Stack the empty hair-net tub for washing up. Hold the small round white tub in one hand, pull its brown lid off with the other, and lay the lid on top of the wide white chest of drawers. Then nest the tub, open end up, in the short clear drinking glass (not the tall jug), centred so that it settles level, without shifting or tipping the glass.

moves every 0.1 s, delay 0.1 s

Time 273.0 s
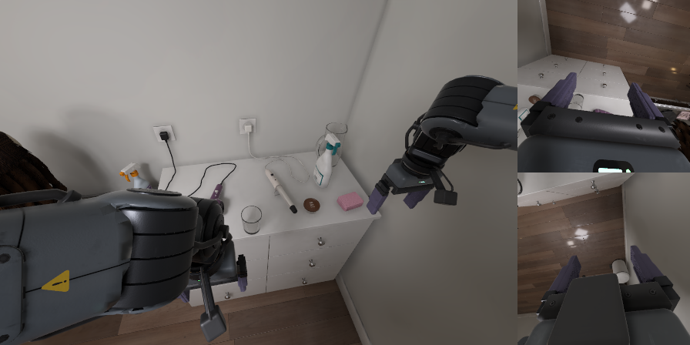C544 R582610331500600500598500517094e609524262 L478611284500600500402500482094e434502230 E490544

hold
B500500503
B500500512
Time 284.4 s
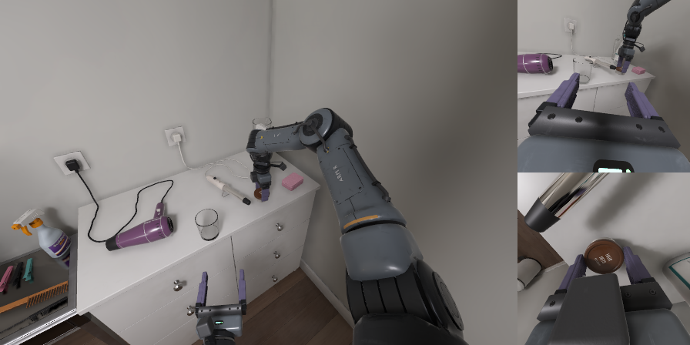C538 R502661421500600500468500595071e539556361 L476638319493500600600500507084e442619188 E426537

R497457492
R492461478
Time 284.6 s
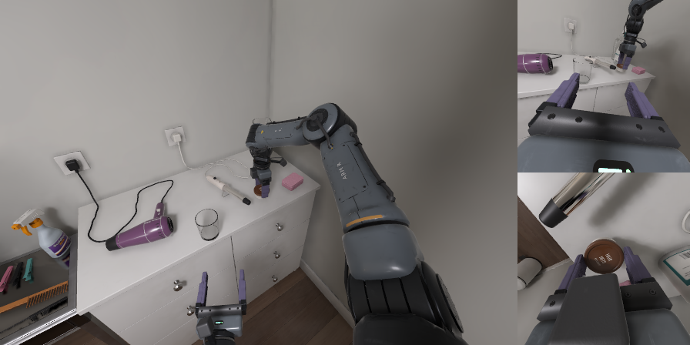C538 R502652420499600500468499595072e541551360 L476638319493500600600500507084e442619188 E426537

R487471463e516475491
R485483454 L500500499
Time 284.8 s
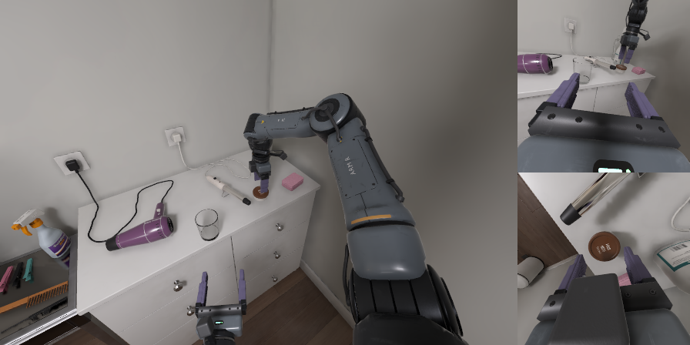C538 R499644414499600501468499595062e546546358 L476638319493500600600500507084e442619188 E426537

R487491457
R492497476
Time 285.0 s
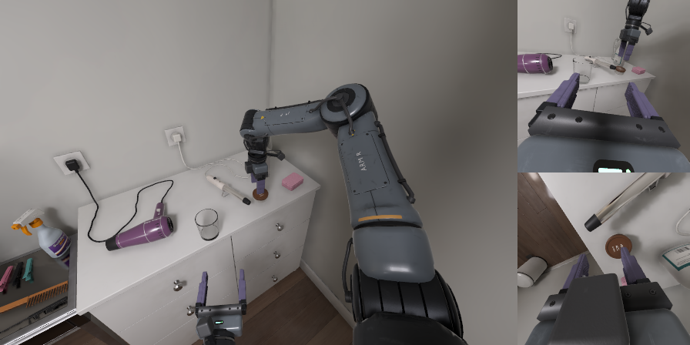C538 R496641404500600501467499595061e550543356 L476638319493500600600500507084e442619188 E426537

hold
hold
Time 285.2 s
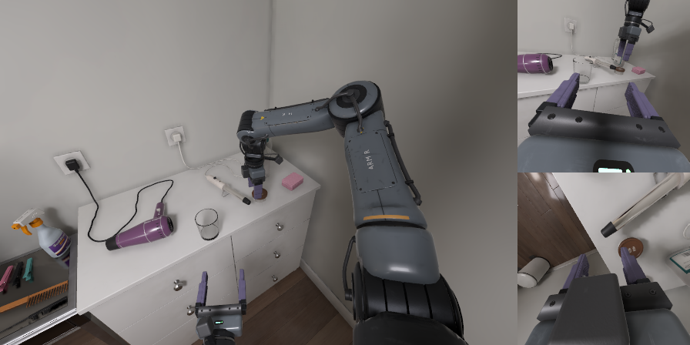C538 R495641400500600500468500595061e550543356 L476638319493500600600500507084e442619188 E426537

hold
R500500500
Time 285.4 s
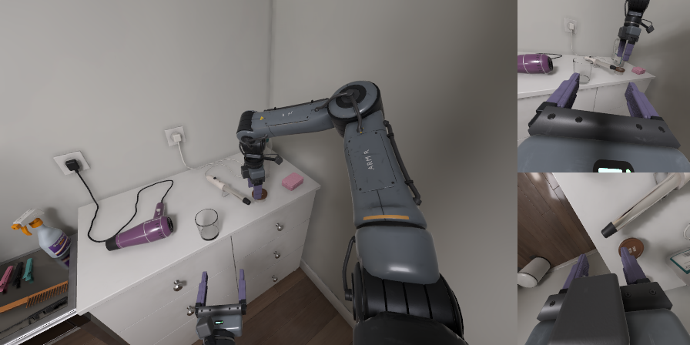C538 R495641400500600500468500595061e550543356 L476638319493500600600500507084e442619188 E426537

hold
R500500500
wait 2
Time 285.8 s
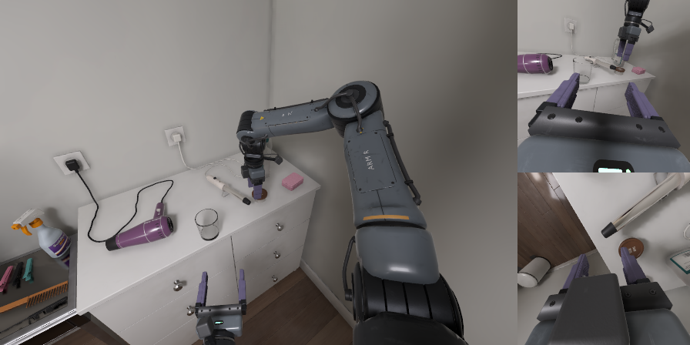C538 R495641400500600500468500595061e550543356 L476638319493500600600500507084e442619188 E426537

R501502504500500500529
R502505509
R504509517
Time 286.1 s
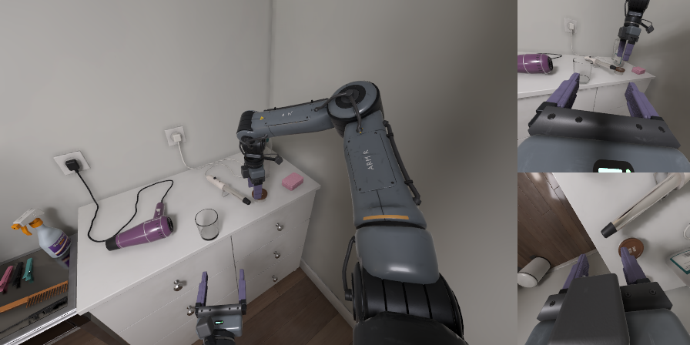C538 R495641402500600500467500595061e549543357 L476638319493500600600500507084e442619188 E426537

R505512523
R506514526
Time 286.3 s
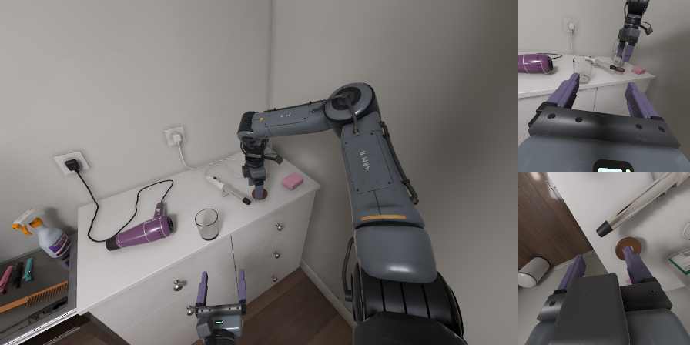C538 R496644406500600500467500595088e546545358 L476638319493500600600500507084e442619188 E426537

R506515527
R506516526
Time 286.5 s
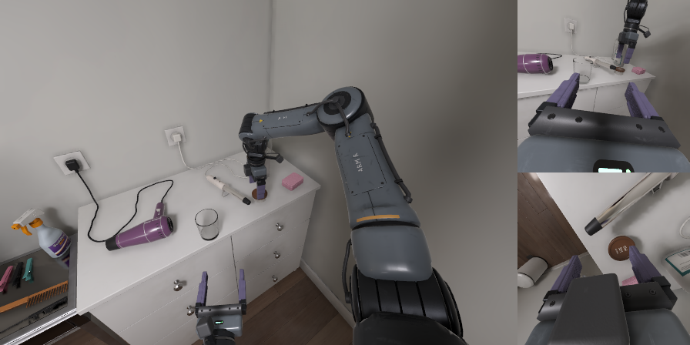C538 R497647412500600500468500595090e543548359 L476638319493500600600500507084e442619188 E426537

R506517523
R504519516
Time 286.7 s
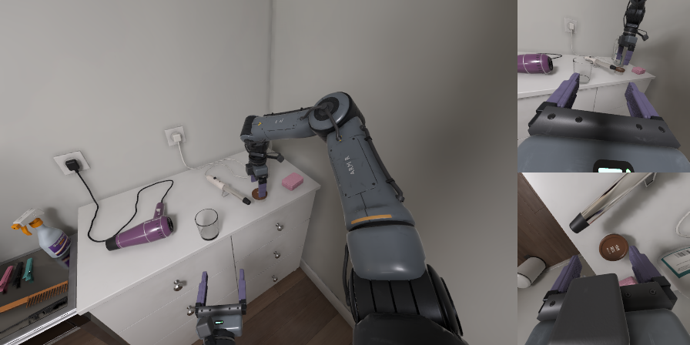C538 R499650417500600500468500595090e539551360 L476638319493500600600500507084e442619188 E426537

R503521510
R501520504
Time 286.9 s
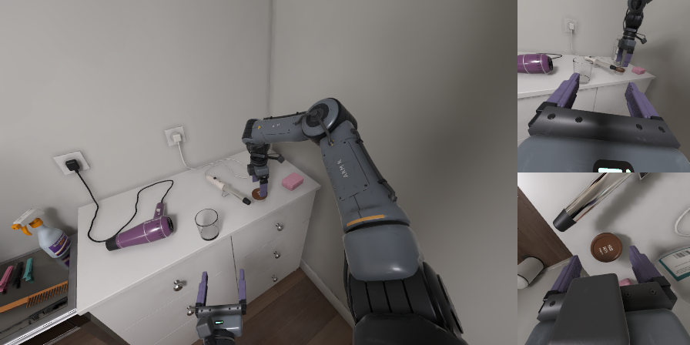C538 R500655420500600500467500595090e537555360 L476638319493500600600500507084e442619188 E426537

R500518501
R499514500
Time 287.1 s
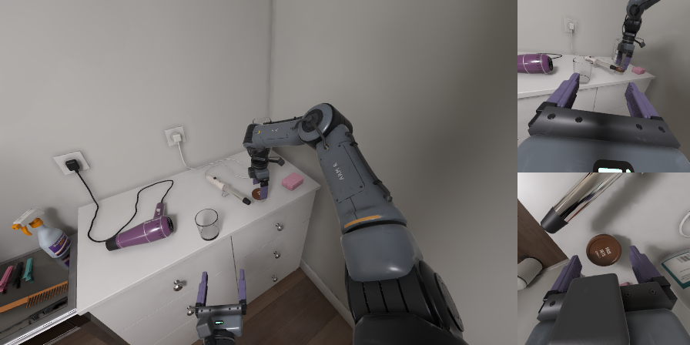C538 R500659421500600500467500595090e536557361 L476638319493500600600500507084e442619188 E426537

R500511500
hold
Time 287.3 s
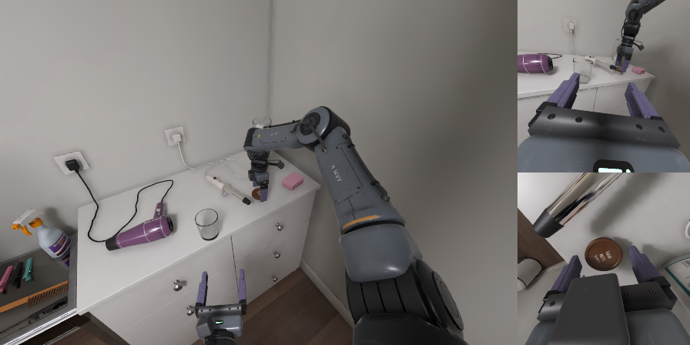C538 R500662421500600500468500595090e536558361 L476638319493500600600500507084e442619188 E426537

hold
R500500500500500500471
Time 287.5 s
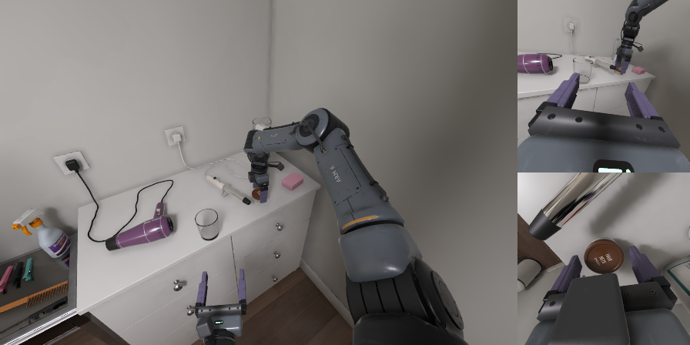C538 R500663421500600500468500595090e536558361 L476638319493500600600500507084e442619188 E426537

hold
hold
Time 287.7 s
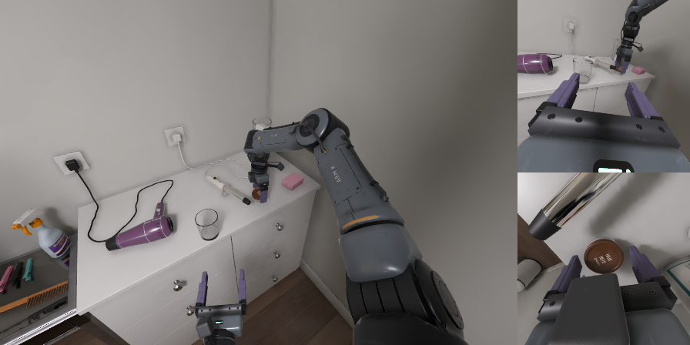C538 R500663421500600500468500595090e536558361 L476638319493500600600500507084e442619188 E426537

hold
hold
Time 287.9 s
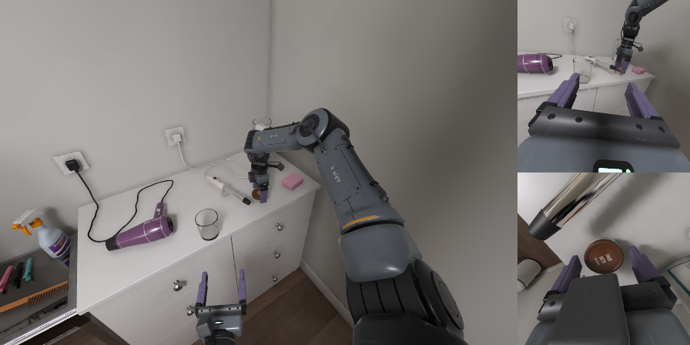C538 R500663421500600500468500595080e536558361 L476638319493500600600500507084e442619188 E426537

hold
hold
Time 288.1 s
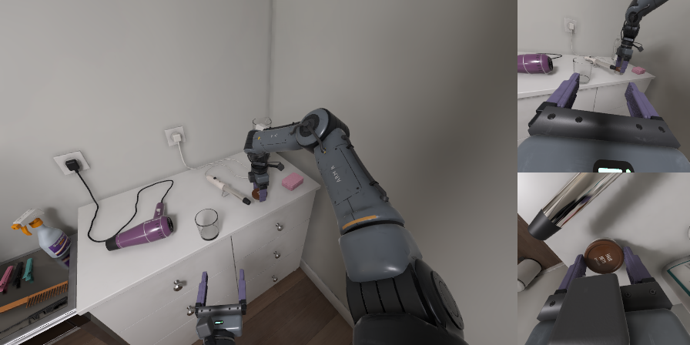C538 R500663421500600500468500595071e536558361 L476638319493500600600500507084e442619188 E426537

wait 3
R500492500
R500482500
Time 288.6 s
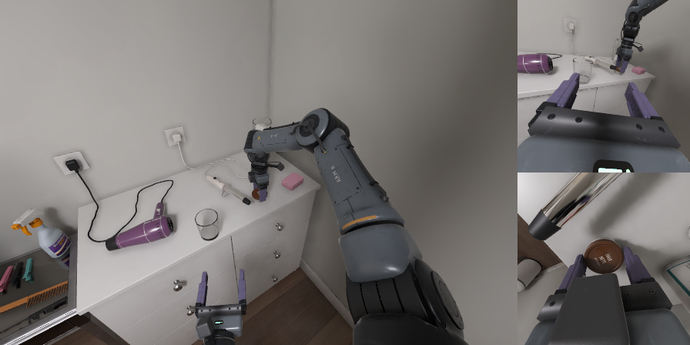C538 R500663421500600500468500595071e536558361 L476638319493500600600500507084e442619188 E426537

R498467498
R497457493
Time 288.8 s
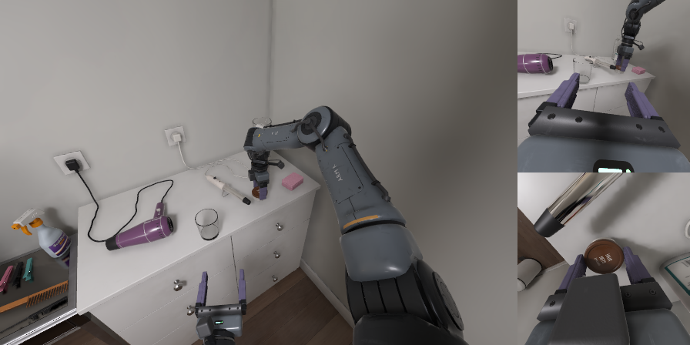C538 R500658421500600500468500595071e538554360 L476638319493500600600500507084e442619188 E426537

R492460478
R489471463
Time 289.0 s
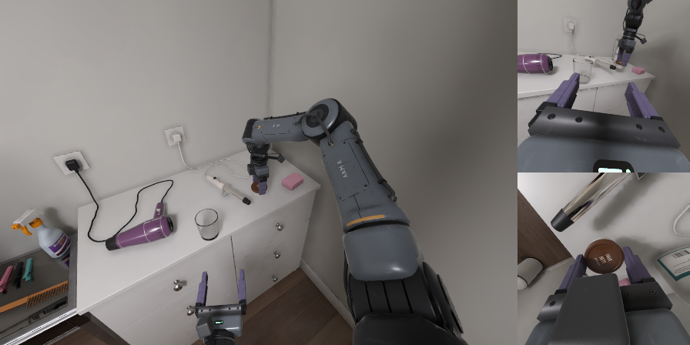C538 R499648418499600500468499595071e541548359 L476638319493500600600500507084e442619187 E426537

R486482454
R485490451e517487494
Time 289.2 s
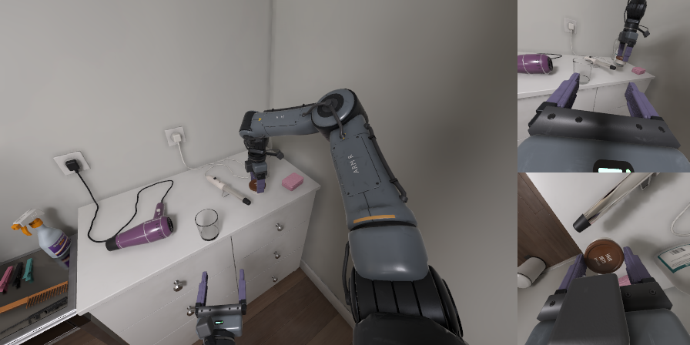C538 R495642407500600500468499595071e547545357 L476638319493500600600500507084e442619188 E426537

R484493450
R484494450
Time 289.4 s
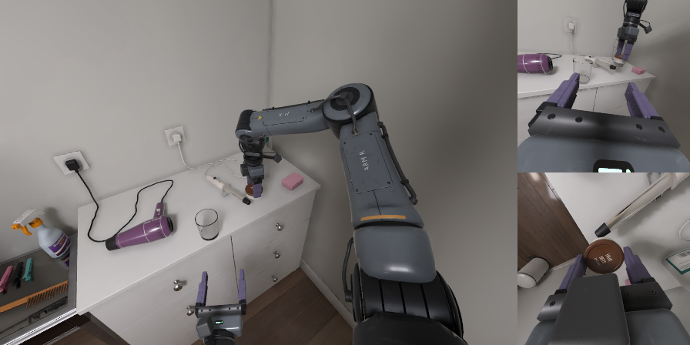C538 R492640396500600501468499595071e550542356 L476638319493500600600500507084e442619188 E426537

R484494450
R484494450
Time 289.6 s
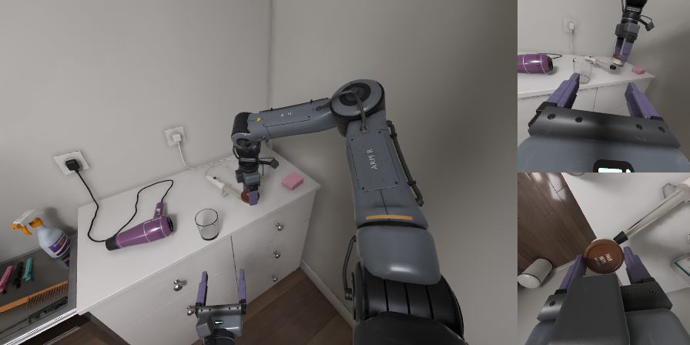C538 R489639387500600501468499595071e552541356 L476638319493500600600500507084e442619188 E426537

R484494450
R484495450
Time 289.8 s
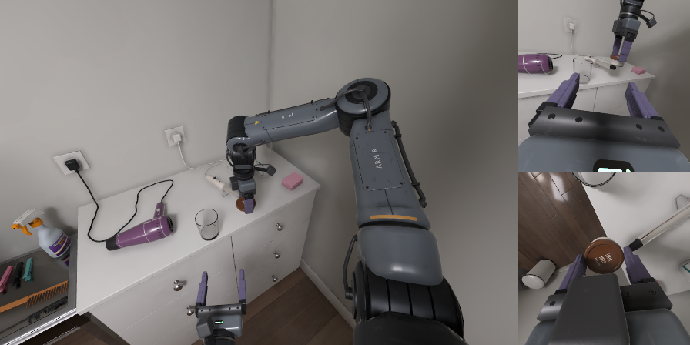C538 R486638376500600500468500595071e552540355 L476638319493500600600500507084e442619188 E426537

R484495451
R484494451
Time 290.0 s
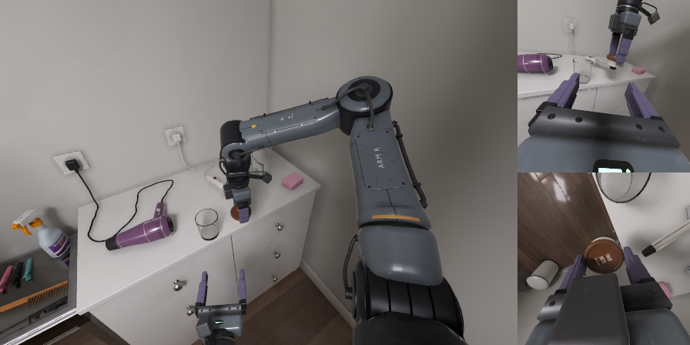C538 R482636365500600501468499595071e550539355 L476638319493500600600500507084e442619188 E426537

R485494452
R486495455
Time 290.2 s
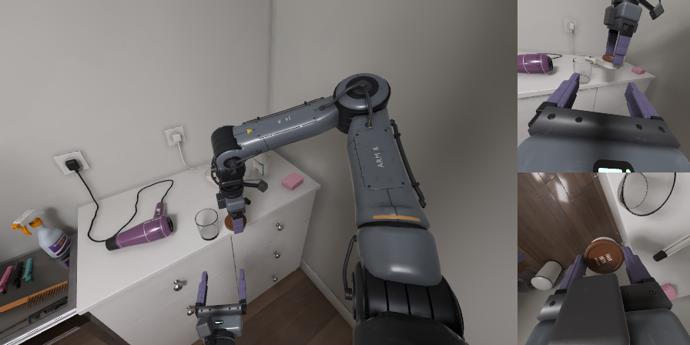C538 R479635354500600501468499595071e547537354 L476638319493500600600500507084e442619188 E426537

R489496465
R492497478
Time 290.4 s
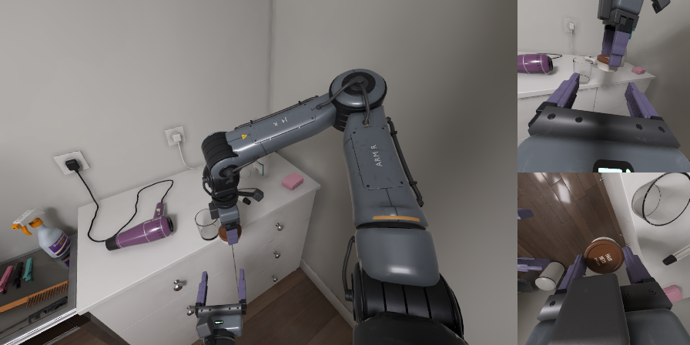C538 R476634345500600501468499595071e544535353 L476638319493500600600500507084e442619188 E426537

R496499490
R499500497
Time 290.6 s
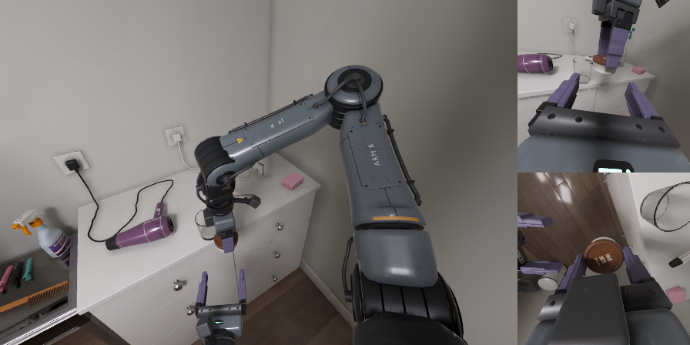C538 R475633341500600500468500595071e542535352 L476638319493500600600500507084e442619188 E426537

hold
hold
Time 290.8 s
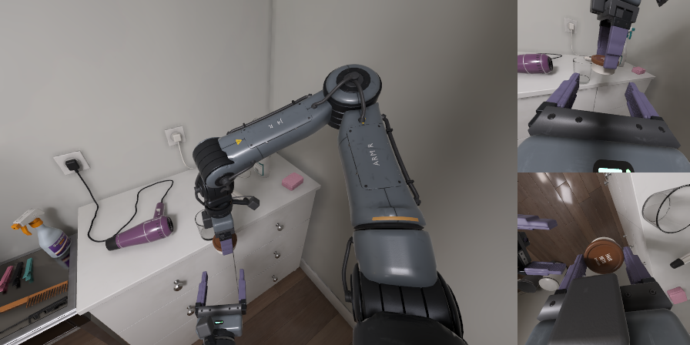C538 R475634341500600500468500595071e542535352 L476638319493500600600500507084e442619188 E426537

L499500506500500500496
L499500513
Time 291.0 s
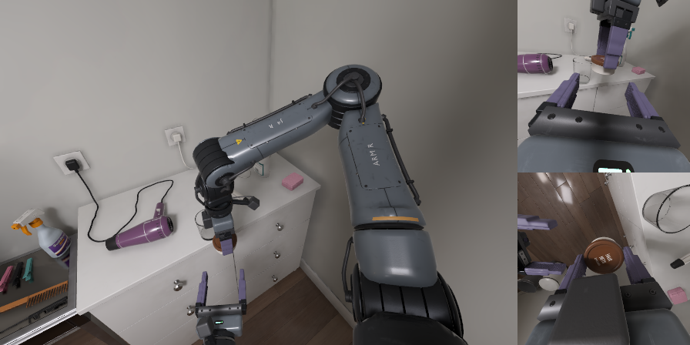C538 R474634341500600500468500595071e542535352 L476638320493500600600500507084e442619188 E426537

L499500524
L497500532
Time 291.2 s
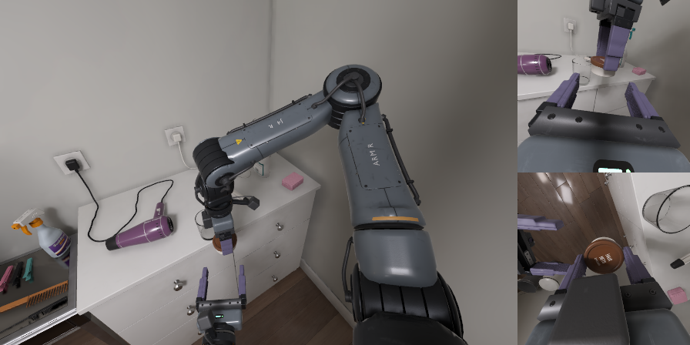C538 R475634341500600500468500595071e542535352 L476638325493500600600500507084e444619192 E426537

L497500532
L498500527
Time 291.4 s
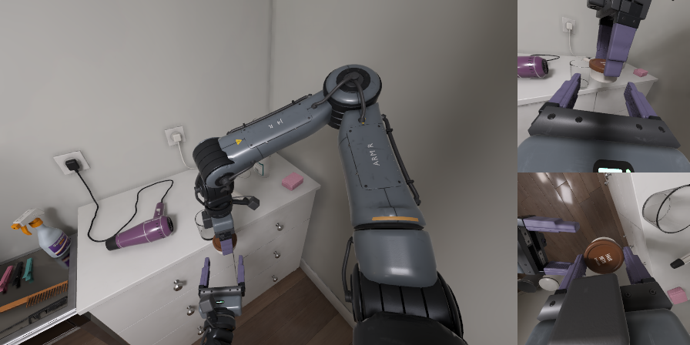C538 R475634341500600500468500595071e542535352 L475638332493500600600500507080e447619197 E426537

L499501524
L499500523
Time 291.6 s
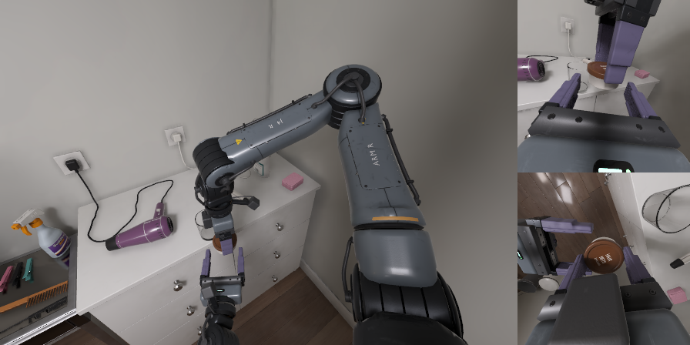C538 R475634341500600500468500595071e542535352 L475638338493500600600500507080e449619202 E426537

L499500519
L499500514
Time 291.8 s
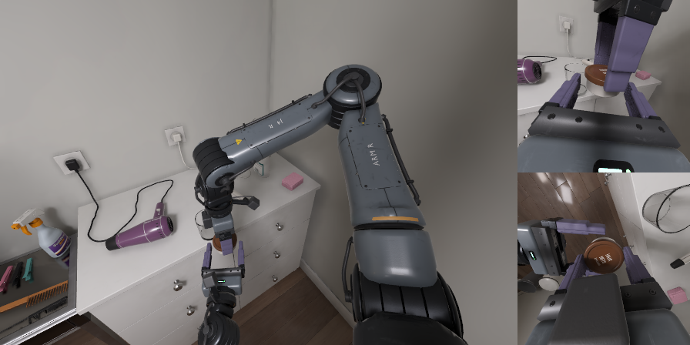C538 R475634341500600500468500595071e542535352 L474638342493500600600500507080e451619205 E426537

L499500507
hold
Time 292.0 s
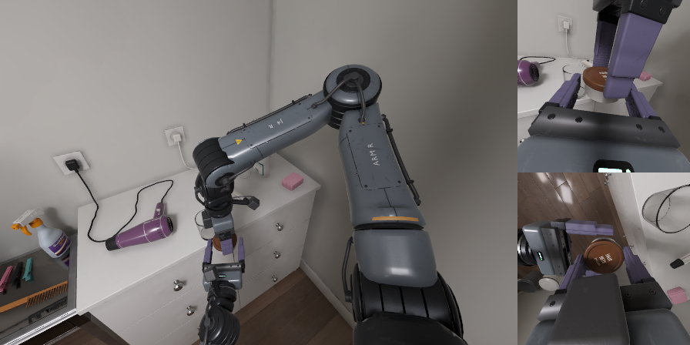C538 R475634341500600500468500595071e542535352 L474638344493500600600500507080e452619206 E426537

hold
L500500499500500500472
L500500500
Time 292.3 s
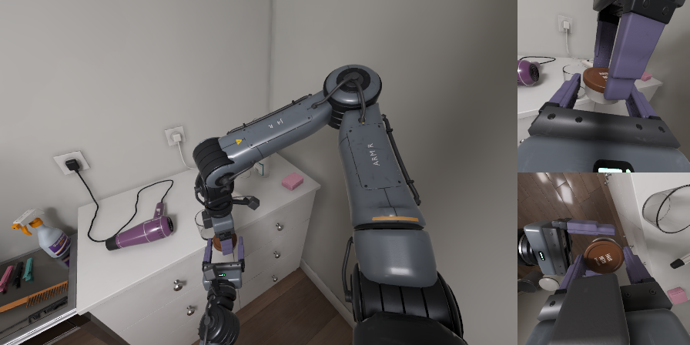C538 R475634341500600500468500595071e542535352 L474638344493500600600500507080e452619206 E426537

hold
hold
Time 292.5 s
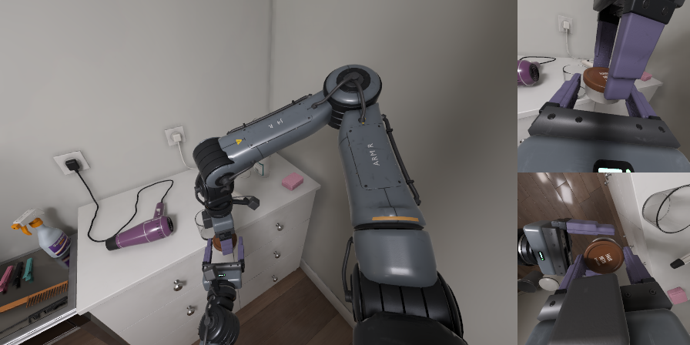C538 R475634341500600500468500595071e542535352 L474638344493500600600500507066e452619206 E426537

hold
hold
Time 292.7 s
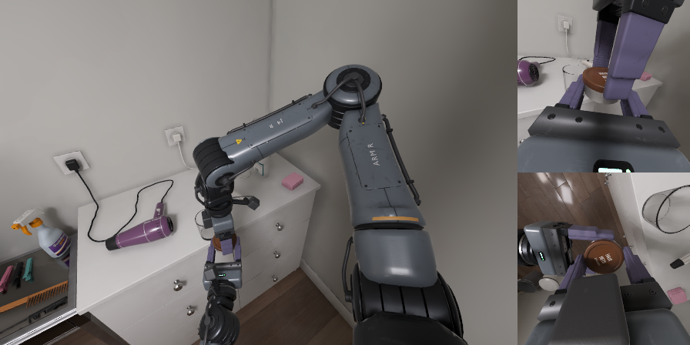C538 R474634341500600500468500595071e542535352 L474638344493500600600500507062e452619206 E426537

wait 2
R500496500
R500492500
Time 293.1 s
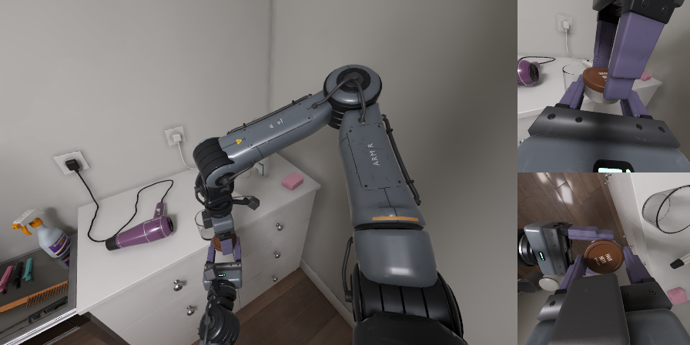C538 R474633341500600500468500595071e542535352 L474637344493500600600500507062e452619206 E426537

R500488500
R500485500
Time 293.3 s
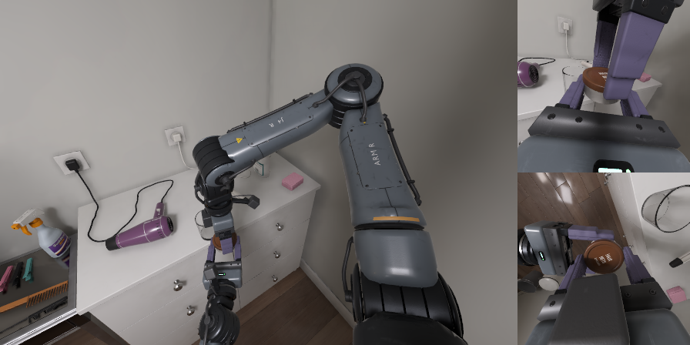C538 R475631341500600500468500595071e543534352 L474637344493500600600500507062e452618206 E426537

R500484500
R500487500500500499500
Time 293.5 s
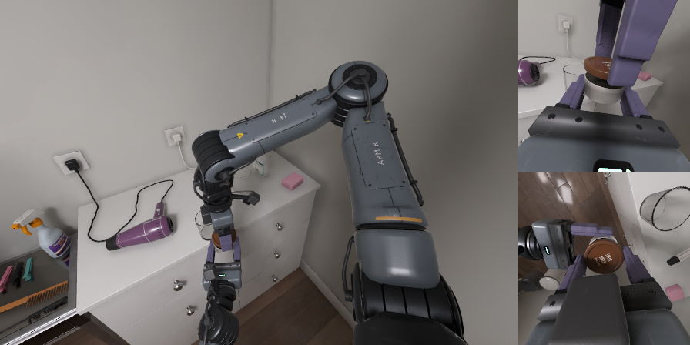C538 R475628341500600500468500595071e544532351 L474638344493500600600500507062e452619206 E426537

R500489500
R500492500
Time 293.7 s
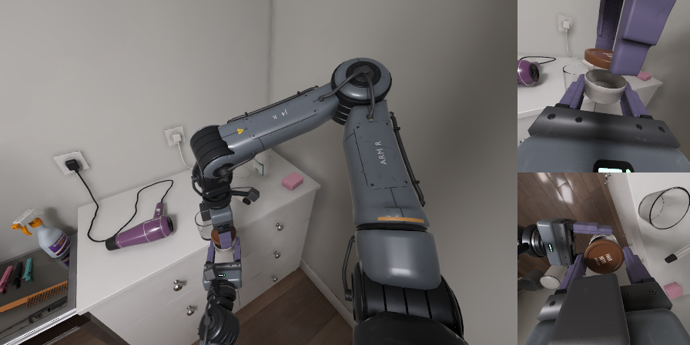C538 R475625341500600500467500595071e544531350 L474638344493500600600500507062e452619206 E426537

R500496500
hold
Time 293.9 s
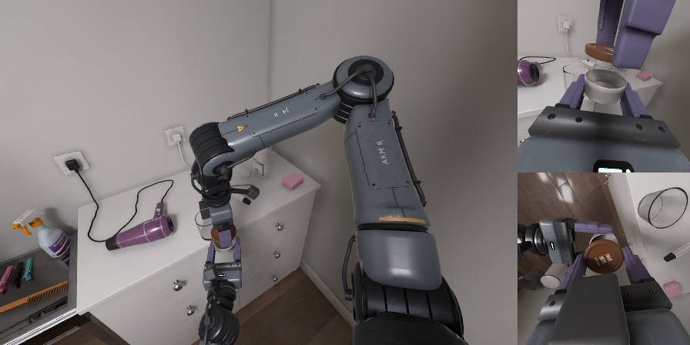C538 R474624341500600500467500595071e545531350 L474638344493500600600500507062e452619206 E426537

hold
R502500508
